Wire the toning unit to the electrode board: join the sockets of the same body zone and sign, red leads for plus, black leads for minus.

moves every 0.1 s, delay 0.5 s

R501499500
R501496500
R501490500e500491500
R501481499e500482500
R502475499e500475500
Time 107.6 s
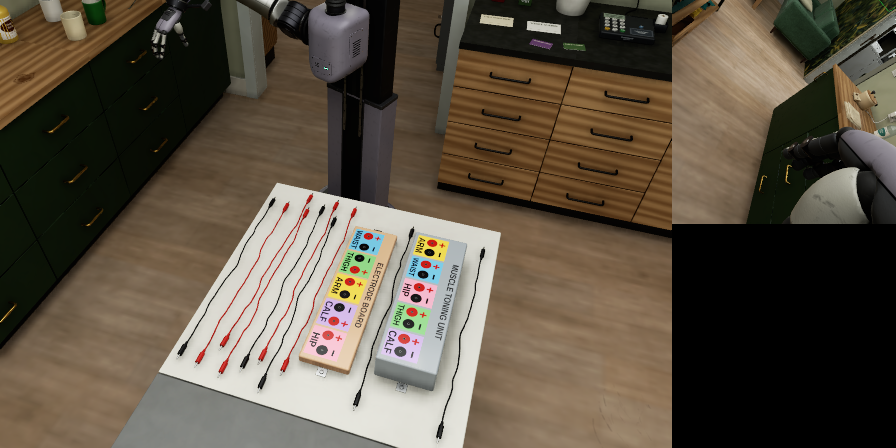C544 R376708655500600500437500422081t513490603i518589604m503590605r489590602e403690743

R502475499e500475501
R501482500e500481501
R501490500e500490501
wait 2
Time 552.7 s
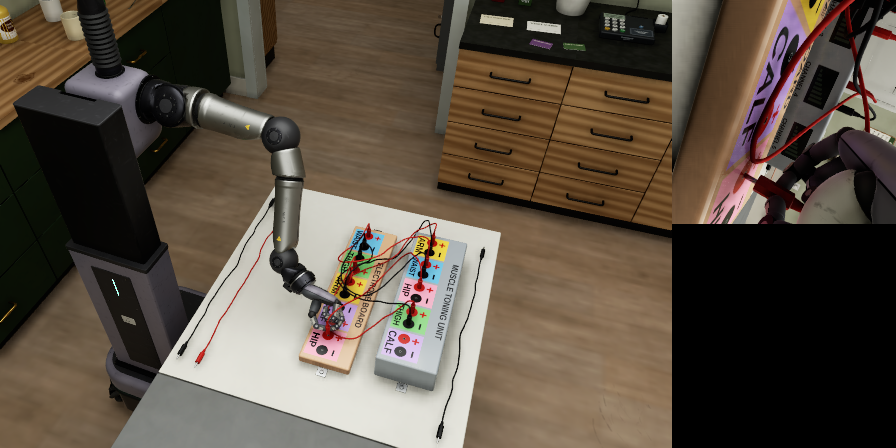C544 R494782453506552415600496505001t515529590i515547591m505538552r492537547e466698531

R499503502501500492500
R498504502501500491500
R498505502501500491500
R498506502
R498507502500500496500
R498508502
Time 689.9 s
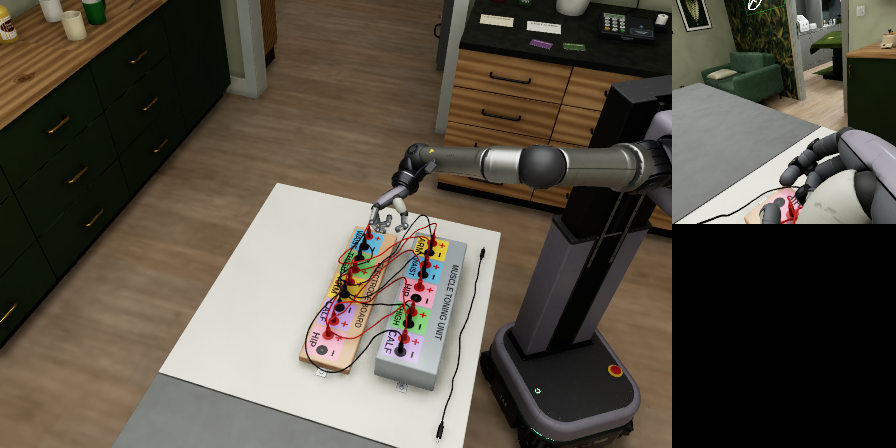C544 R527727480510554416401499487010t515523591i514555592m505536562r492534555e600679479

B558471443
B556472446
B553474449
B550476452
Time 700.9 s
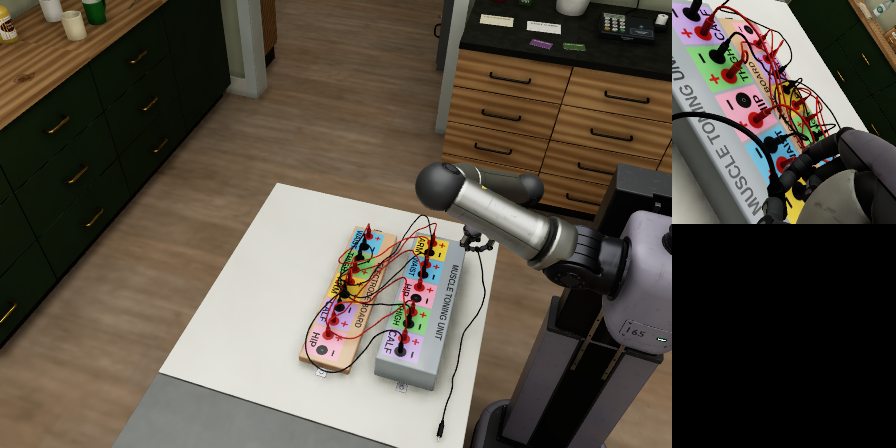C544 R582751488509599494401510507002t515528591i516548592m506538553r492536547e547674457

R455497486476494502500t501515491i503486491
R451500492477494502500t500512493i502488493
R450507496478494502500
R451517499479495502500m500500501
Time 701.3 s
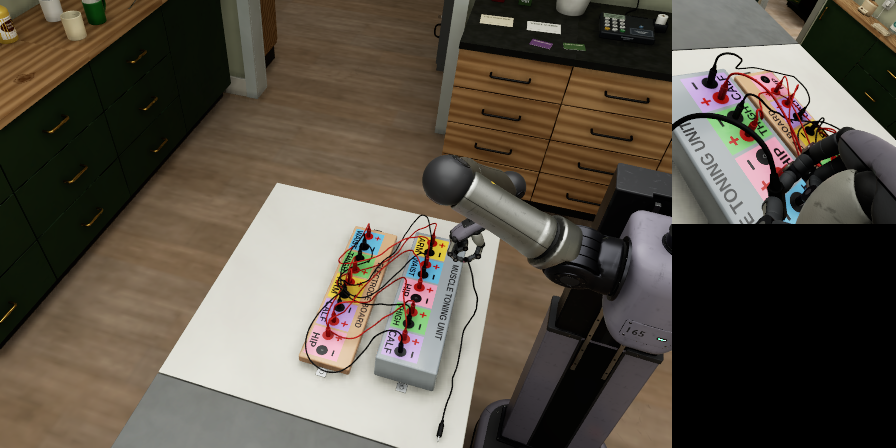C544 R572748478509594469400509498002t516528591i516548592m506538552r492536547e549665452

R458527501481495502500t501514492i501486491r500500501
R469535501484496501500t503516490i502484488e491546522
R480536501488497501500t504518489i502482486
R489533500t505520487i504480483
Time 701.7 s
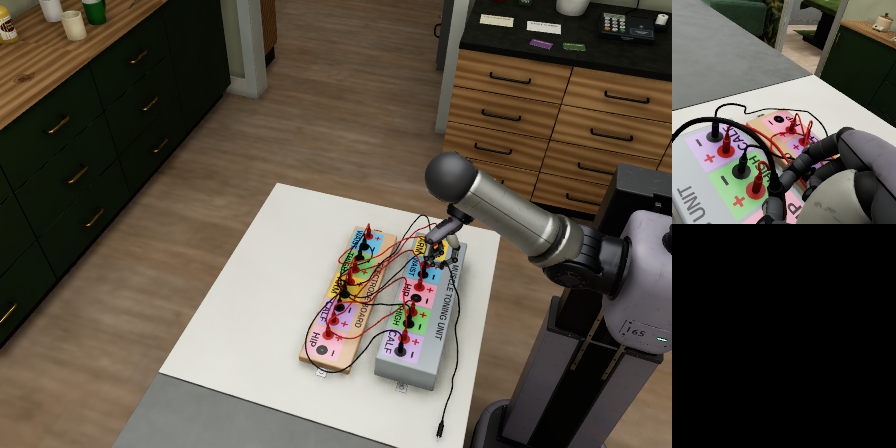C544 R557747473511583445401506489002t515528591i516548592m506538552r492536546e550663452

R495524500497500501500t505523485i505478481
R498514499t506524484i506477480
R500506499i505477481
Rt505520488i505479485m500500499r500500499
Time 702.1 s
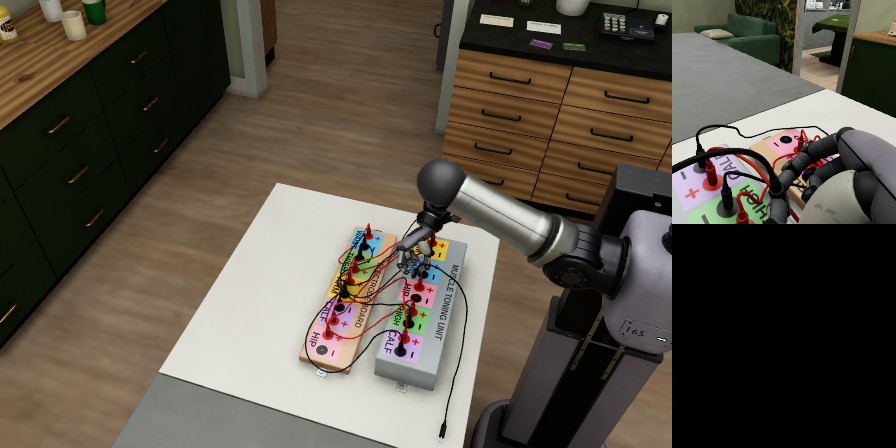C544 R544755473514570430402501482002t513529590i516548592m506538553r492536547e548673459

Rt504516491i503483488m500500498r499501498
Rt504514493i503485491m500500499r500501499
hold
Rm500500501r500500501
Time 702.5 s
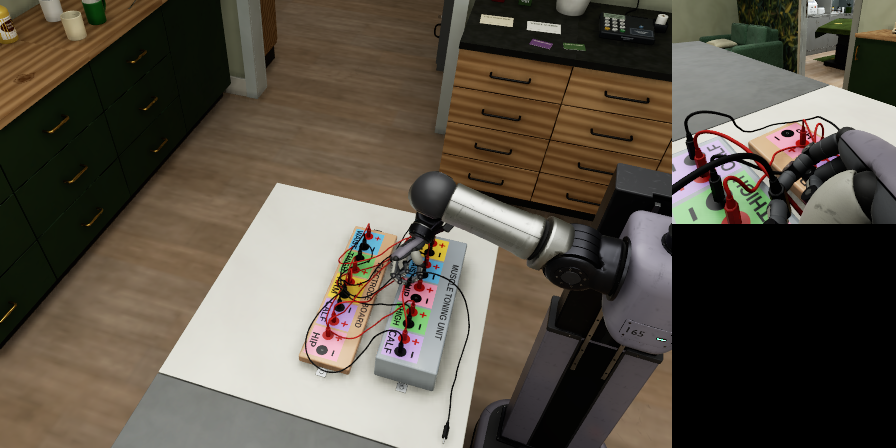C544 R542763473514567427402500482002t512529590i515548593m506538553r492536547e546683462

hold
hold
hold
R502504496
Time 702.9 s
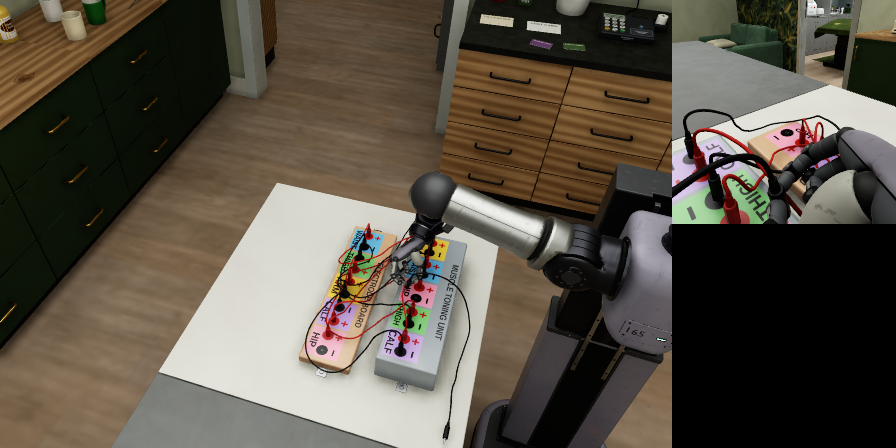C544 R541763473513567427402500482002t512528591i515547593m506538551r491537546e546683462

R504509494
R504512493
R503511495
R501507497
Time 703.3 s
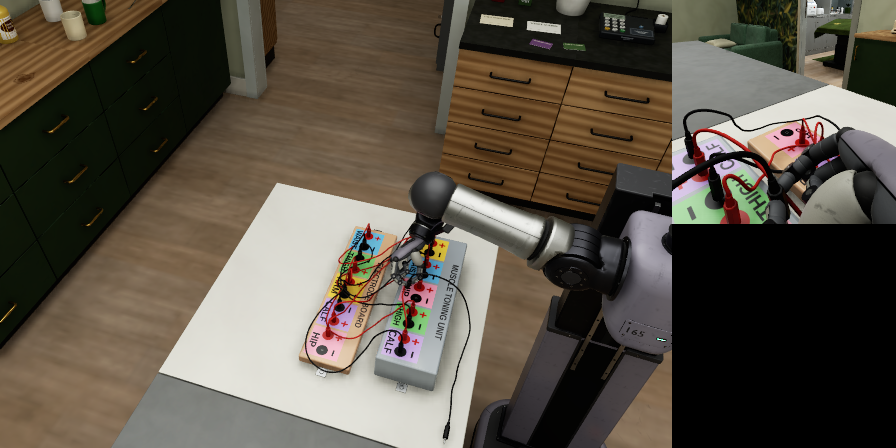C544 R541763473513567427402500482002t513528591i515547593m506538552r491537547e546683462

hold
hold
R501500499
hold
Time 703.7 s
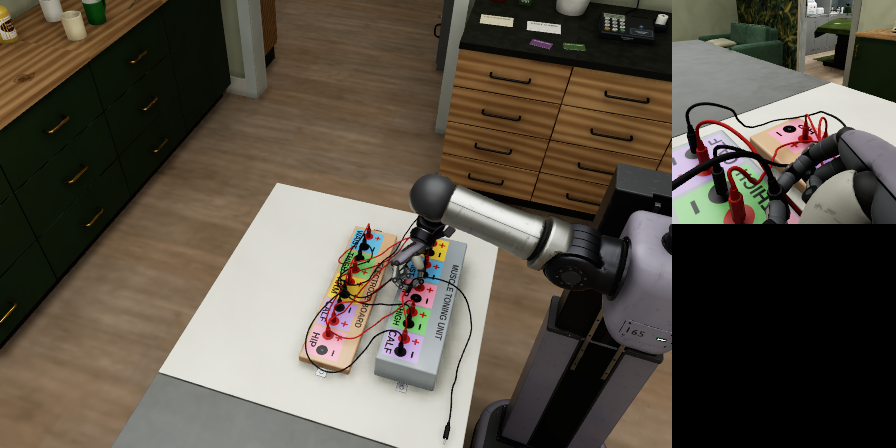C544 R542766472513567427402500482002t513528591i515547593m506538552r491537547e546684462

hold
hold
R505500499
R509500498
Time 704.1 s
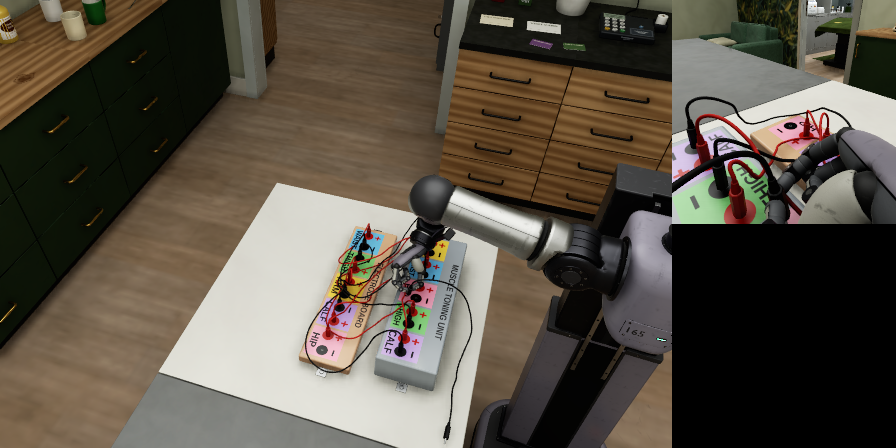C544 R542768471513567427402500482002t513528591i515547593m506538552r491537547e546686462

R513500498
R514499498
R512499498
R510499498
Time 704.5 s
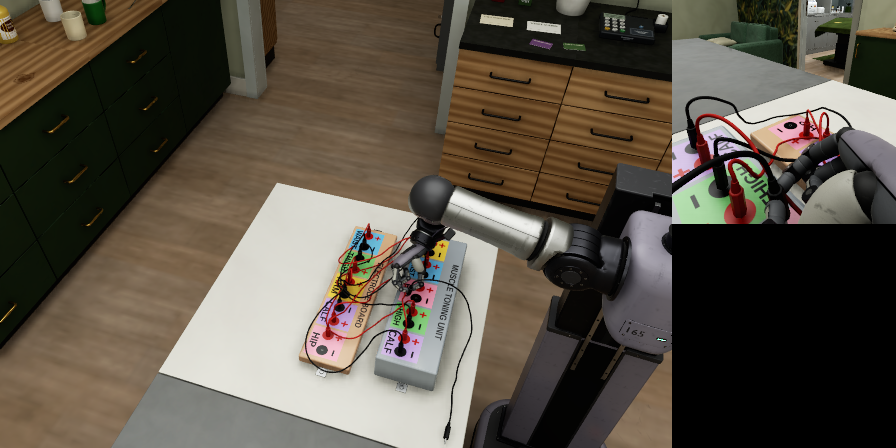C544 R542768471513567427402500482002t513528591i515547593m506538552r491537547e546686462

hold
hold
hold
hold
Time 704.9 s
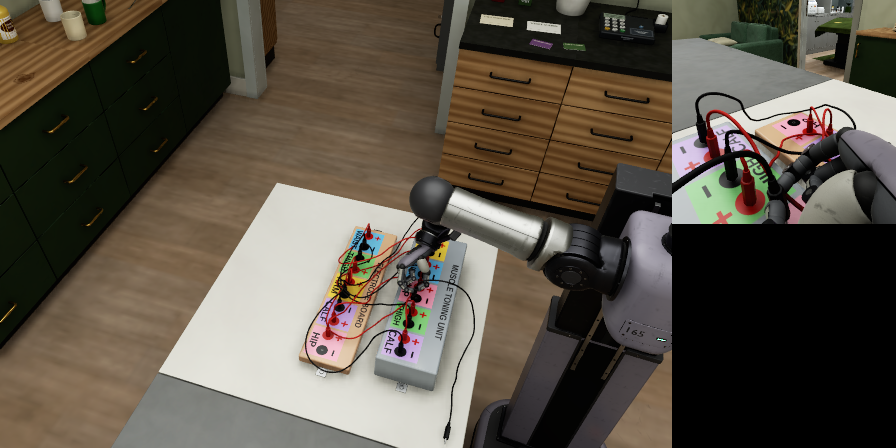C544 R546768471513567427402500482002t513528591i515547593m506538552r491537547e546687463

R501501500
R502502500
R501504500
R501505500
R500504500
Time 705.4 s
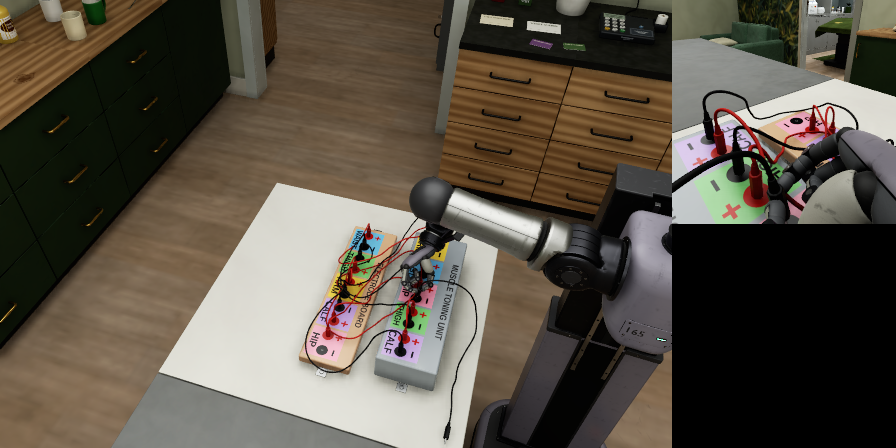C544 R548768471513567427402500482002t513528591i515547593m506538552r491537547e546687463

hold
Rt503516491i503484489r500499500
Rt504518490i504482487
Ri504483487
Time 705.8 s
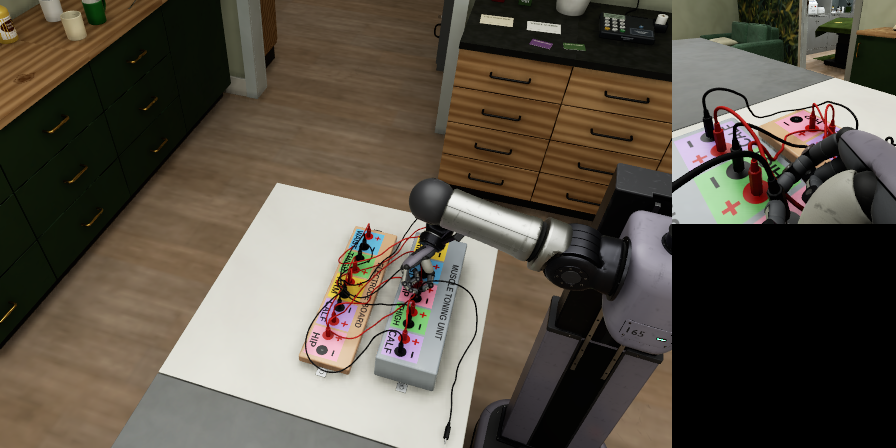C544 R548769471513567427402500482002t513528591i515547593m506538552r491537547e546688463

Rt504514493i503486490
hold
hold
hold
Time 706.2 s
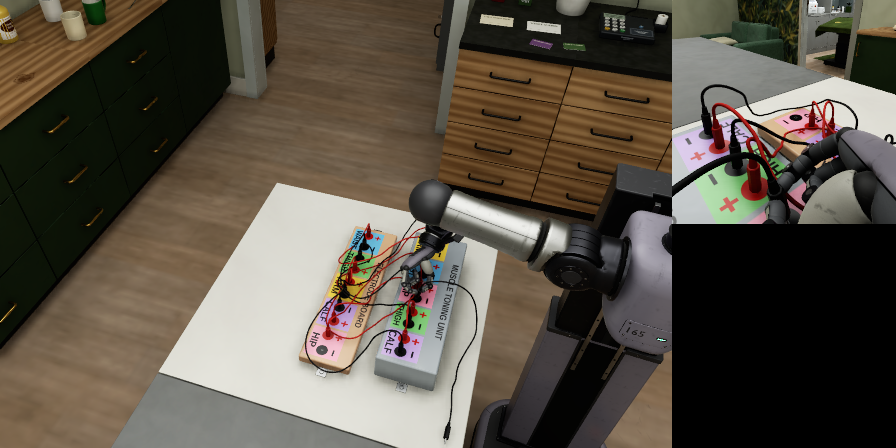C544 R548770472513567427402500482002t513528591i516547593m506538552r491536547e546689463

hold
R501500499
R501501499
R500501500499500498500
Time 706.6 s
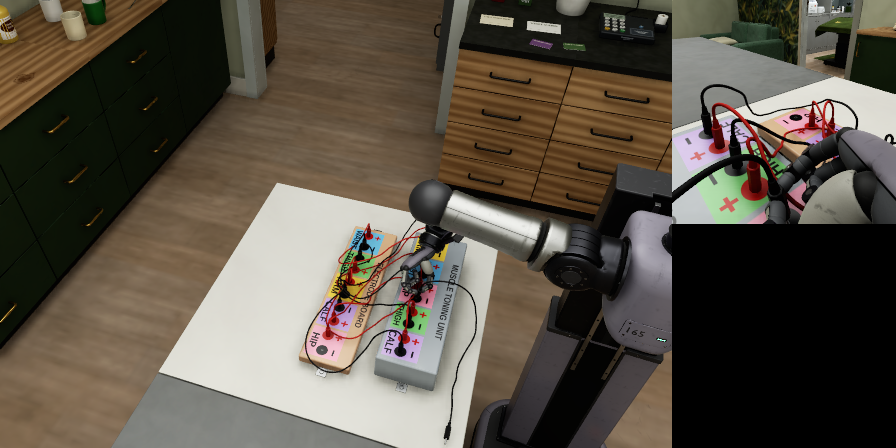C544 R548770472513567427402500482002t512528591i515547593m506538552r491536547e546689463

R499501501499500496500t504517490i504484488
R498501503498500494500t504520489i504481486
R498501504498500494500t505522486i505479483
R499501503499500495500t505524484i505478481
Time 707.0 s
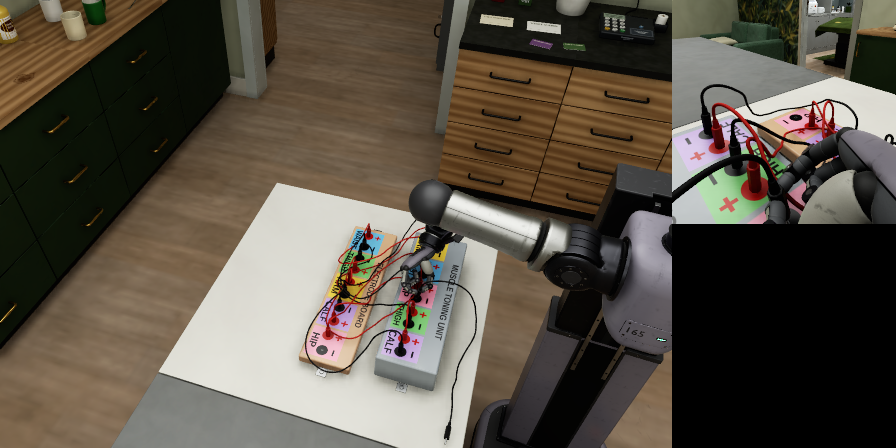C544 R548770472513567427402500482002t512528591i515547593m506538552r491536547e546689463

Rt506526482i506476478
R500500501t506527481i506475477
hold
hold
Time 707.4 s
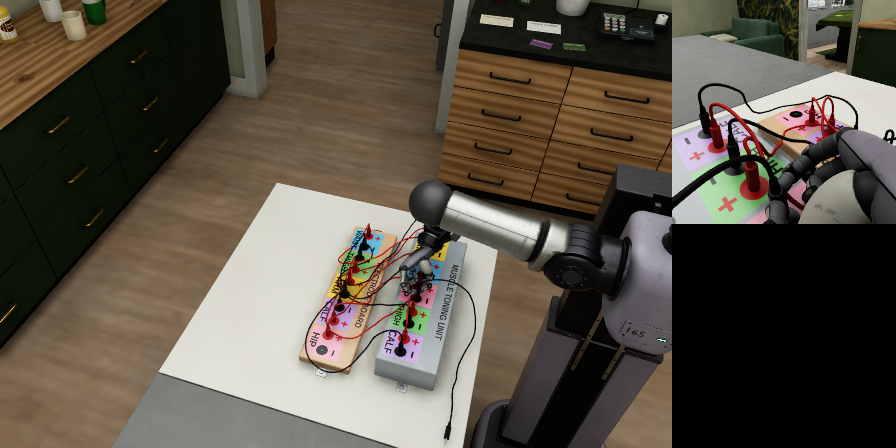C544 R548770472516565426402504482002t512528591i516547593m506538552r491536547e546689463

hold
hold
hold
hold
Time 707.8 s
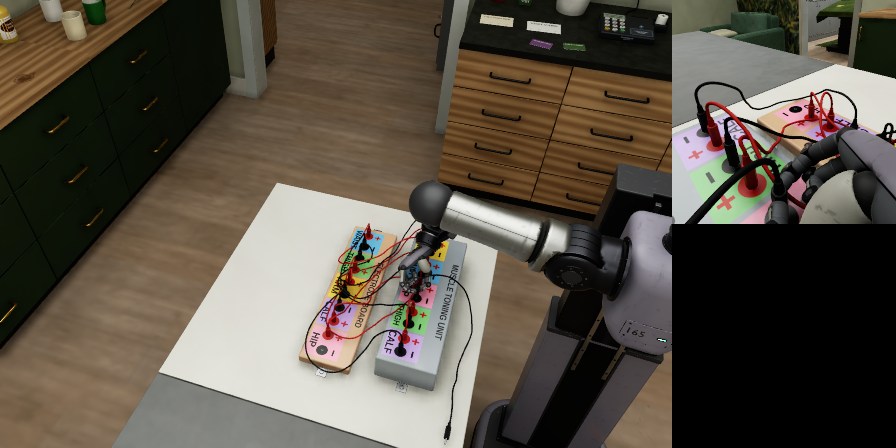C544 R548770473518564426402507482001t511529590i516547593m506538552r491536547e546690463

hold
hold
R499501499499500504500
R499503499498500508500
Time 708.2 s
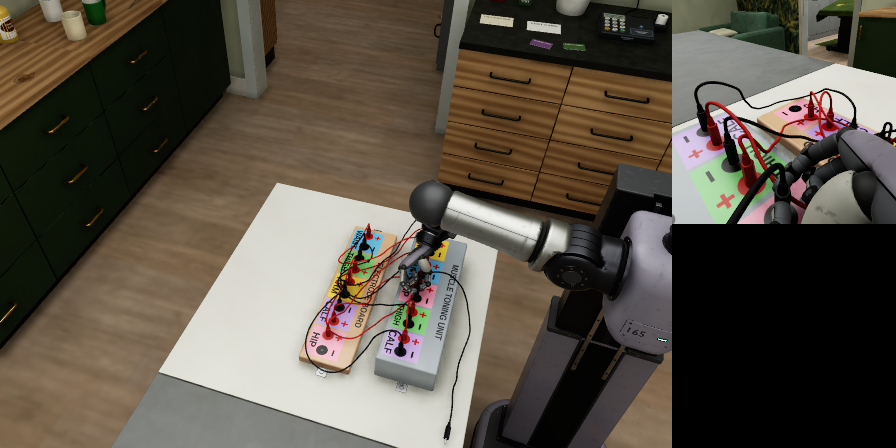C544 R548770473519564426402507482000t509530590i516547593m506538552r491536547e546690463

R499504499498500510500
R499505498498500510500
R499506497499500507500
R500507497t508523484i505481482
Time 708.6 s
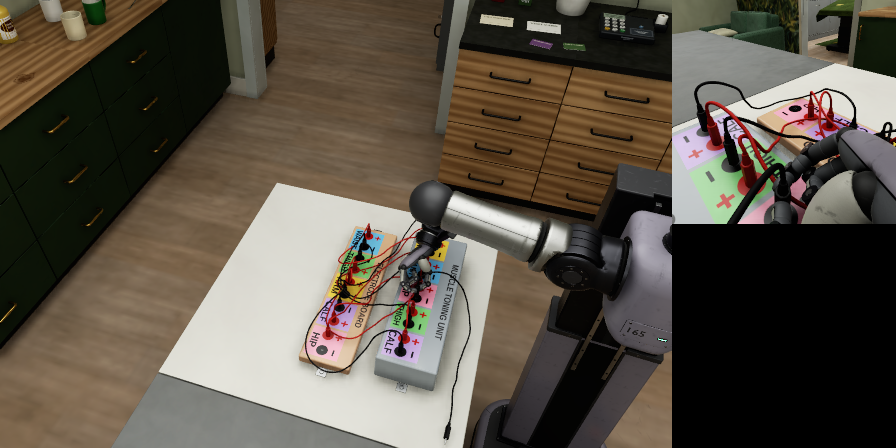C544 R548770473518564426402507482000t509530590i516547593m506538552r491536547e546690463

R501507496m500499501
R502507496t508524483i505481481
R501508496499500501500t508525482i505480479
R501508497
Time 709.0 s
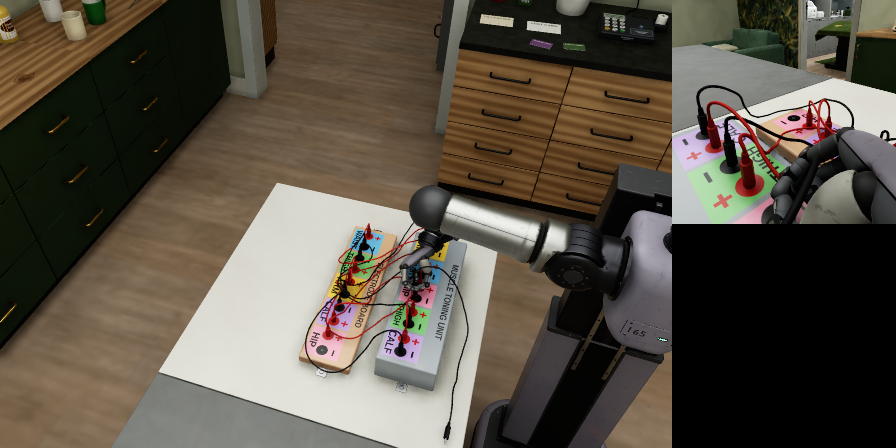C544 R548770473512564424402498482000t511533588i517540590m506539552r491536547e546694464

R499509497
R497509496t508525481
R497509494
R497509493
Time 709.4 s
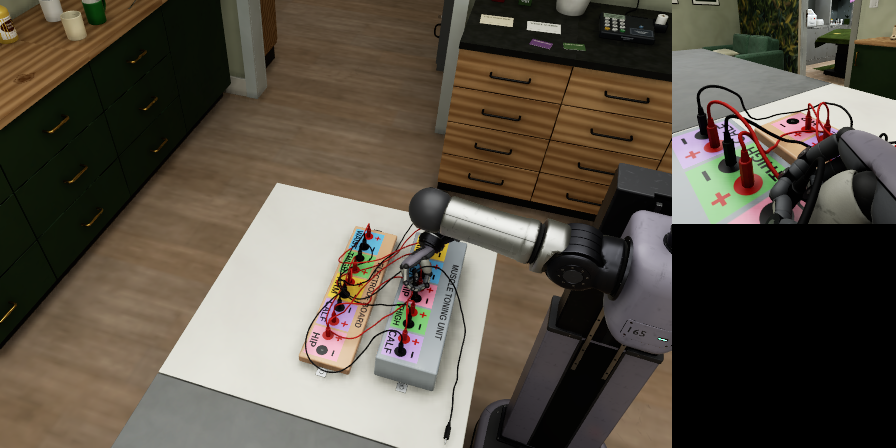C544 R548771474511565425402495482000t511534589i517539591m506539551r491536547e546695464

R497509494
R497509495
R497509496
hold
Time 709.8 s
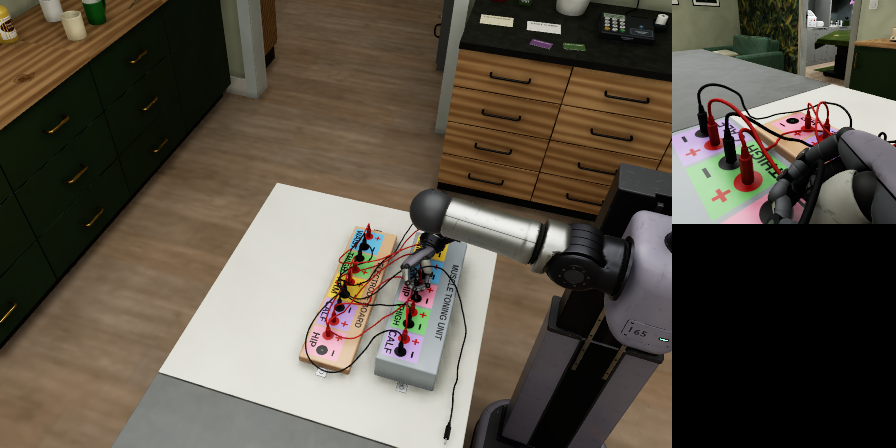C544 R548771474510565425402494482000t511534590i517537591m506539551r491536547e546696464

hold
hold
hold
hold
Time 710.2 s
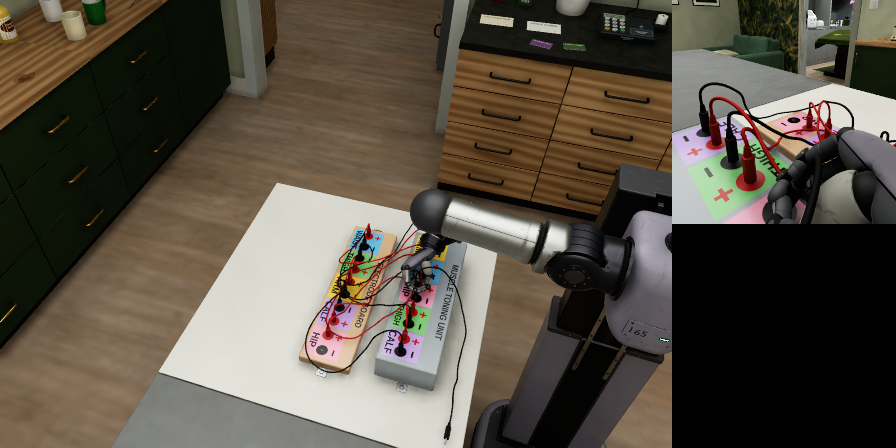C544 R549772473511565424402495482000t511534589i517536590m505539551r491536546e546696464

hold
R499501498
R500496498500500500500t508525482i504484480r500500501
R500495499t507518488i503490487m500498503r500499502
Rt505502498i500505497m500498506r500499504
